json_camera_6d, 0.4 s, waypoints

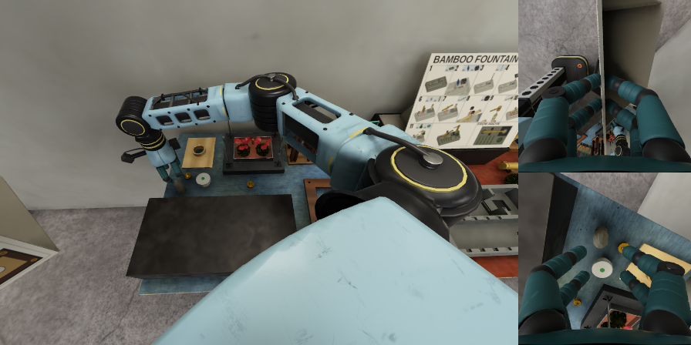R -274 -6 614, -1 54 84, -45 -76 48, 42, tips 19 -29 131, 19 29 131, -19 29 131, -19 -29 131. L -568 109 76, -1 55 84, -65 -64 41, 0, tips 19 4 130, 19 -10 130, -19 -9 130, -19 5 130. Base. Head -41 57. Camera 639, 1 -55 -84
{"right": {"position": [-0.274, -0.006, 0.614], "rotation": [-0.895, 0.373, -0.244, -0.446, -0.756, 0.479], "gripper": 0.042, "thumb": [0.019, -0.029, 0.131], "index": [0.019, 0.029, 0.131], "middle": [-0.019, 0.029, 0.131], "ring": [-0.019, -0.029, 0.131]}, "left": {"position": [-0.568, 0.109, 0.076], "rotation": [-0.759, 0.542, -0.359, -0.651, -0.639, 0.411], "gripper": 0.000, "thumb": [0.019, 0.004, 0.130], "index": [0.019, -0.010, 0.130], "middle": [-0.019, -0.009, 0.130], "ring": [-0.019, 0.005, 0.130]}, "base": [0.000, 0.000, 0.000], "head": [-0.710, 0.991]}

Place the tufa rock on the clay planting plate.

{"right": {"position": [-0.265, -0.008, 0.612], "rotation": [-0.895, 0.368, -0.253, -0.446, -0.758, 0.476], "gripper": 0.042, "thumb": [0.019, -0.029, 0.131], "index": [0.019, 0.029, 0.131], "middle": [-0.019, 0.030, 0.131], "ring": [-0.019, -0.029, 0.131]}, "left": {"position": [-0.555, 0.104, 0.071], "rotation": [-0.760, 0.537, -0.365, -0.649, -0.643, 0.406], "gripper": 0.000, "thumb": [0.019, -0.002, 0.127], "index": [0.019, 0.004, 0.122], "middle": [-0.019, 0.011, 0.119], "ring": [-0.019, -0.009, 0.122]}, "base": [-0.001, -0.001, 0.000], "head": [-0.709, 0.991]}
